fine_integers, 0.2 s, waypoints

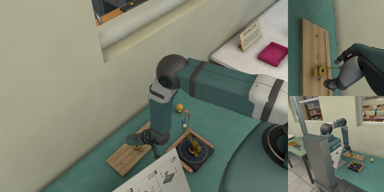R 568 83 66, 29 -34 -90, 76 65 0, 34, tips 15 13 124, 15 80 125, 6 44 74. Base. Camera 94 458 1062, 49 -46 -74, -71 -71 -3
56797,8272,6625,11290,24630,-2611,3399,1535,1298,12444,1505,8027,12547,636,4368,7413,0,0,0

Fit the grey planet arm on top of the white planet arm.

56714,8275,4382,10124,24260,-2711,2637,1535,1782,12444,1505,7541,12546,637,4364,7342,22,0,0
